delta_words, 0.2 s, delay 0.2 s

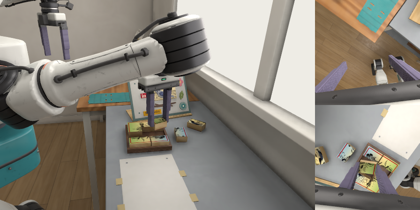R 12 338 665, 1 100 1, -84 1 -54, 48. L -428 178 948, 0 100 0, 83 0 -57, 128. Base. Camera 422, 1 39 92, 100 -3 0

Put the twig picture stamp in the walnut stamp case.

R left 72 down 13 near 9 cw 22 tipleft 1 close 10 L right 0 tipaway 0 B500500500
